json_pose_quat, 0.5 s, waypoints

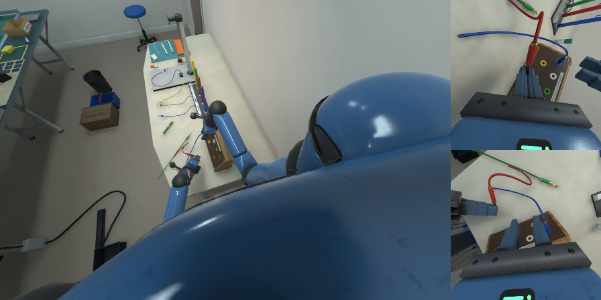R 529 -142 978, 19 34 -92, 91 -40 4, 30. L 462 -56 891, 61 -51 -61, 21 -63 74, 5. Camera 85 -31 1685, 39 -22 -90, -49 -87 0
{"right": {"position": [0.529, -0.142, 0.978], "rotation": [0.091, -0.819, -0.539, -0.175], "gripper": 0.030}, "left": {"position": [0.462, -0.056, 0.891], "rotation": [0.362, 0.867, 0.229, 0.254], "gripper": 0.005}}

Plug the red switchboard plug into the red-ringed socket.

{"right": {"position": [0.492, -0.083, 0.990], "rotation": [0.168, -0.857, -0.464, -0.146]}, "left": {"position": [0.461, -0.082, 0.905], "rotation": [0.385, 0.861, 0.113, 0.311], "gripper": 0.000}}
